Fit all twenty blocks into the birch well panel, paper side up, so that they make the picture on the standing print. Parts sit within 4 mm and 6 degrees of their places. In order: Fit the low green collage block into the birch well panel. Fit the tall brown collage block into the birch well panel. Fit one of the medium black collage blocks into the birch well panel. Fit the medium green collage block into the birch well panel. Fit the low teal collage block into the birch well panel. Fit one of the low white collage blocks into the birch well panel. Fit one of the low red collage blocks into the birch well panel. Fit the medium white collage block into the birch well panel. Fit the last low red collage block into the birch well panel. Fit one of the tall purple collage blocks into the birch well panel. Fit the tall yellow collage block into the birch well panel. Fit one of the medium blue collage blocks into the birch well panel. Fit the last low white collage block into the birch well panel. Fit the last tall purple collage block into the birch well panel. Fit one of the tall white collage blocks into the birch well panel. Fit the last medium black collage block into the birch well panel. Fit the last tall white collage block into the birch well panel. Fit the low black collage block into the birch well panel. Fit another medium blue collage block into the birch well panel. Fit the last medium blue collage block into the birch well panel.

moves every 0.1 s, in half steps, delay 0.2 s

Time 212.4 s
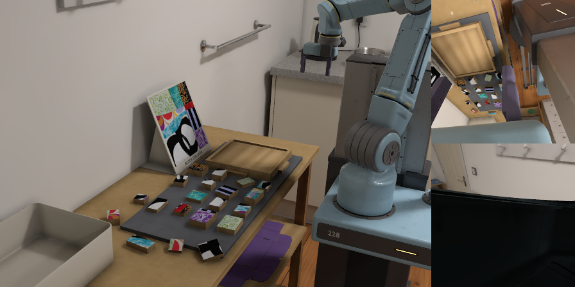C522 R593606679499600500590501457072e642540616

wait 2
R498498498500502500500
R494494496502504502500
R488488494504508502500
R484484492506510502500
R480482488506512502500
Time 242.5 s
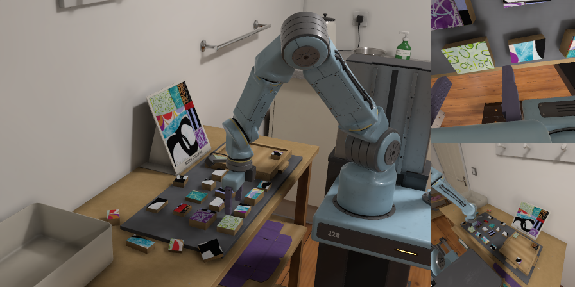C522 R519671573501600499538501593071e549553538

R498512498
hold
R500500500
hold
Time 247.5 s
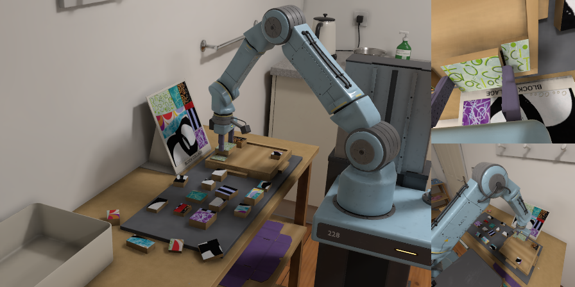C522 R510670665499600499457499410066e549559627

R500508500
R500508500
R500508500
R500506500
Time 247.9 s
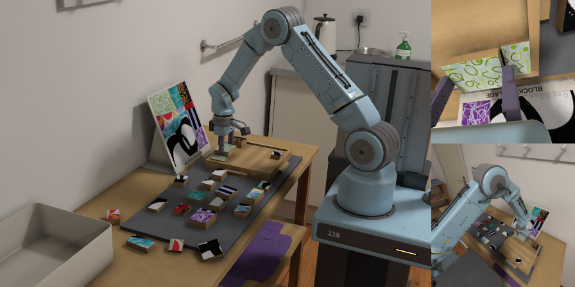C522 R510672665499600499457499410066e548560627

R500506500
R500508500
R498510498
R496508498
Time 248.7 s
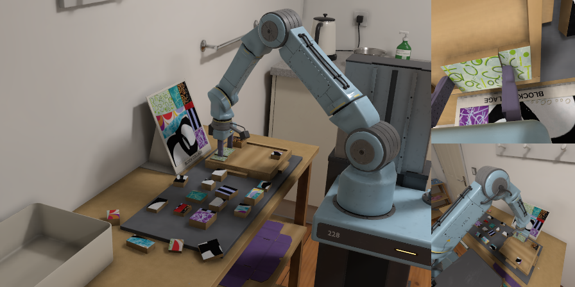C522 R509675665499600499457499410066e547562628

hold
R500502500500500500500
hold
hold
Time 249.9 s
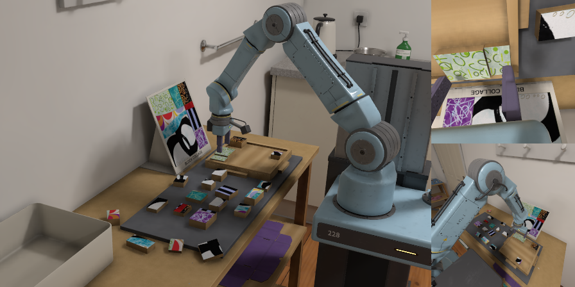C522 R508668657499600499472498404072e549557624

R481500392500416500500
R479500392500416500500
R479500394498414500500
R481500394498416500500
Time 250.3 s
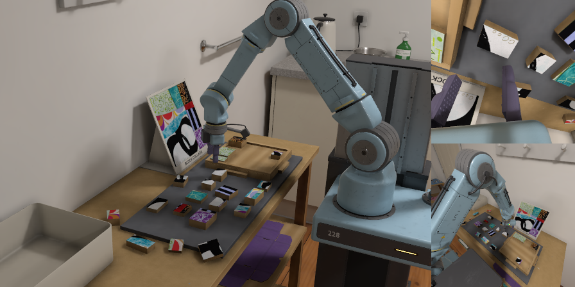C522 R503668631500600499540499408057e549551614

R481500394500418500500e490496474
R481510402500430500500
R483528418498454500500
R489538440498474500500
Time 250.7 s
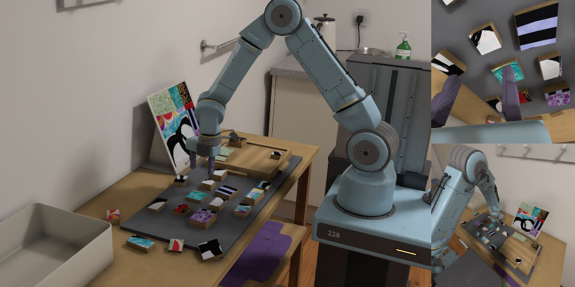C522 R499668608500600499585499447057e546551608

R494536470
R498526490
hold
hold
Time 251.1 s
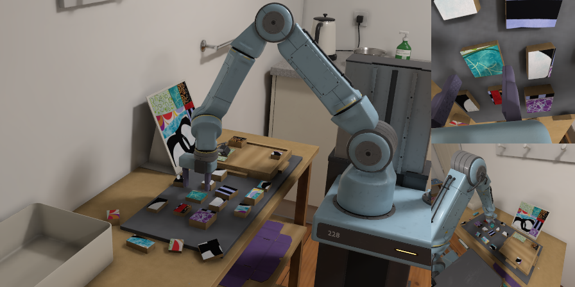C522 R498676600501600498591499458057e540555605

hold
hold
R500512502
R500522502
R500522500500498500500
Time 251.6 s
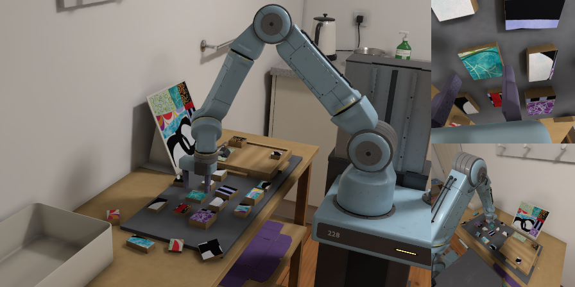C522 R498676600500600498590499457057e540555605

R500516500
hold
R500504500502500500489
hold
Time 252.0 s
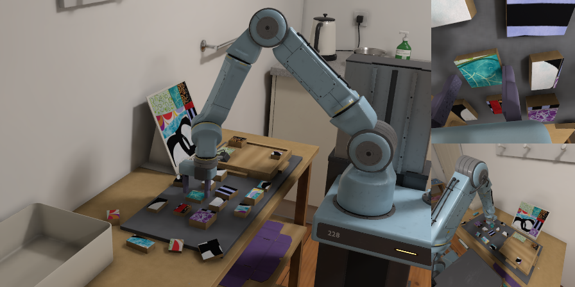C522 R498680600500600498591499458057e537558605

hold
hold
R500500500500500502493
hold
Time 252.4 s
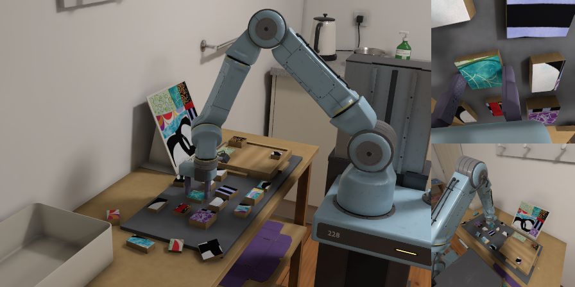C522 R498681600500600499591499458050e537558604

R500496500
R500484500500502498500
R500466502500506498500
R502444508500520500500
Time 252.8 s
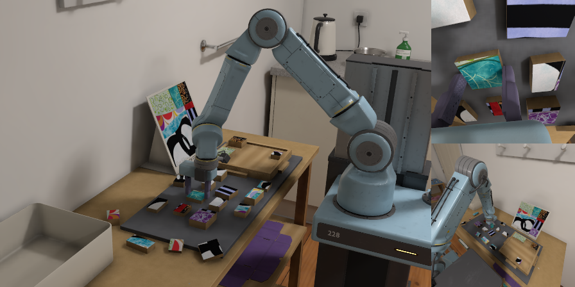C522 R498680600500600499591500458049e538557604

R504430518498538500500
R508442542498558500500
R511466564500574500500
R513486574500580500500
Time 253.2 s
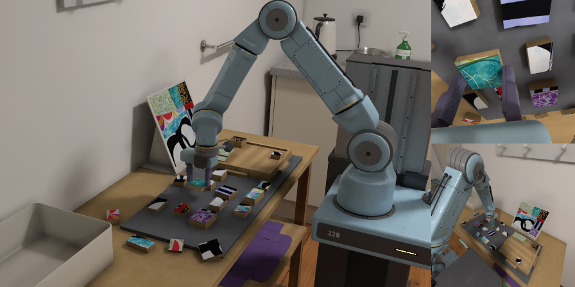C522 R498667603500600499580499440049e546549604

R515494576500582500500
R515498578500584500500
R513500578500584500500
R513500578500582500500
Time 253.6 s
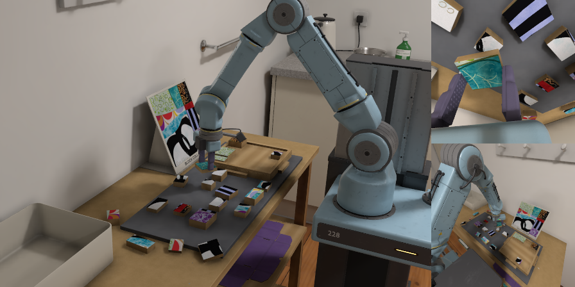C522 R501664619499600498530499405049e549548607

R515500576500582498500
R515500576500582498500
R515502576500584500500
R515500576500584500500
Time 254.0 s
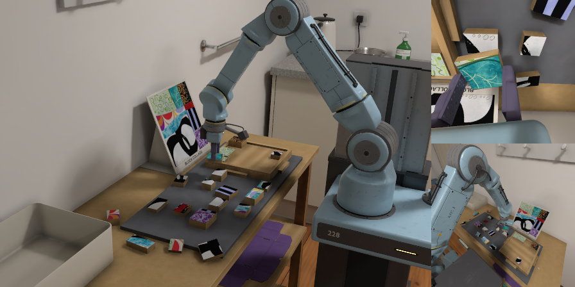C522 R504664636499600498468498405049e548550610

R515500578500584500500
R513500578500582500500e490520524
R513500576500582500500e488522524
R515500578500582498500e484526522
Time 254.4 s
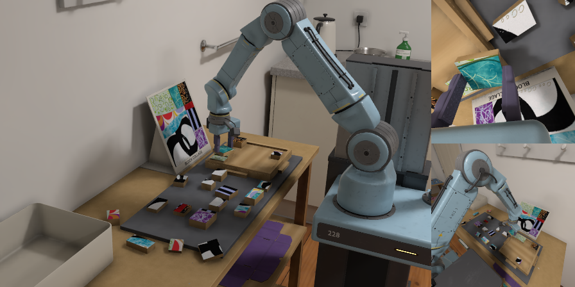C522 R507665651499600498422498437049e546553613

R515502578500582498500
R515502578500582500500
R515502580500578500500
R517506580500560500500
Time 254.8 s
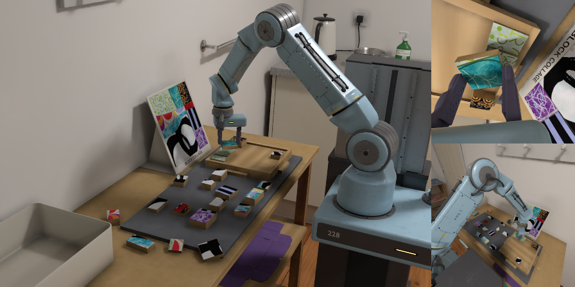C522 R510665670499600498400499503049e542561619

R515512574502540500500
R512518554502522500500
R506520530
R502514512
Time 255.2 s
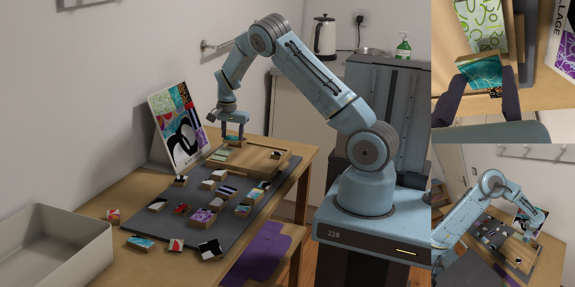C522 R513667687499600499409500542049e539568627

hold
hold
hold
R500504500
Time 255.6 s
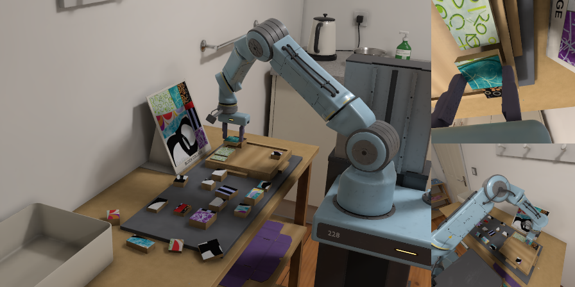C522 R514669689499600499410499543049e539570628

R500506500498500502500
R500508500
R500508500
R500510498
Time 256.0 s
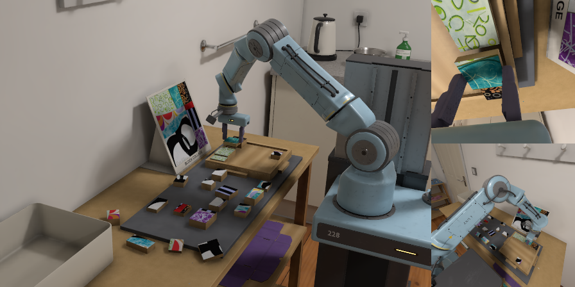C522 R514670689498600498410499543049e539570629

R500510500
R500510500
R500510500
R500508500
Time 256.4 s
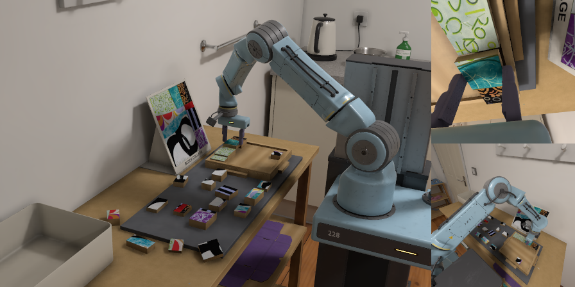C522 R514673689498600498410499543049e539572630

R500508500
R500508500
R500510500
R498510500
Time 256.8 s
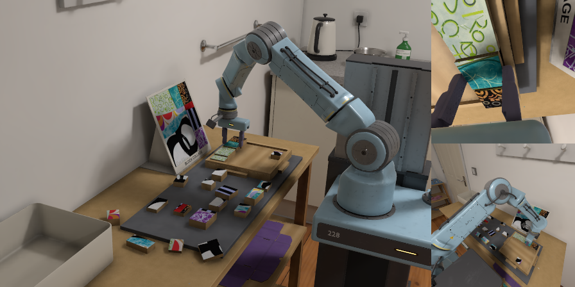C522 R514674689498600498410499543049e538573630

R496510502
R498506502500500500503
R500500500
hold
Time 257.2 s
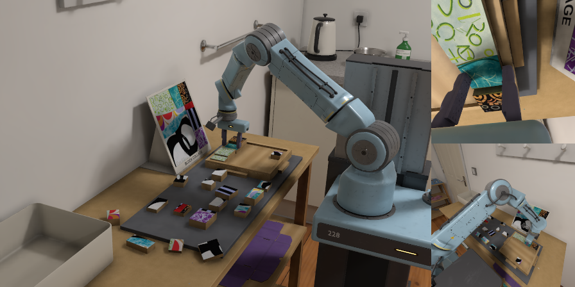C522 R513676689498600498410499543044e538574631

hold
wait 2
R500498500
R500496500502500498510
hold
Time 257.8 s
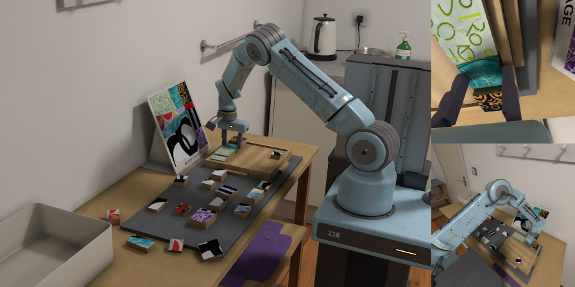C522 R513676689498600498410499543046e538573630

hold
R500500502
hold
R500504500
